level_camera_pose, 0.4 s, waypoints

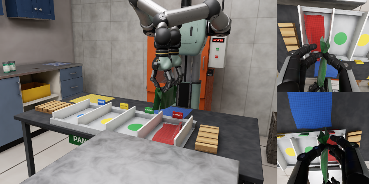R 185 237 1155, 0 100 0, 90 0 -44, 0, tips 0 -4 144, 23 29 149, 0 14 145, -23 25 146. L 108 232 992, 0 100 0, -89 0 45, 0, tips 0 9 144, 23 -25 147, 0 -8 145, -23 -25 146. Base. Camera 460, 0 25 97, 100 -1 0
R546559539500600500590500456000t500500500i500500500m500500500r500500500 L527558498500600500411500545000t500500500i500500500m500500500r500500500 B500500500

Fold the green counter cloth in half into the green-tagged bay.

Rt500513492i500496498m500479491r500501500 Lt500487494m500519490r500499500 B544396500
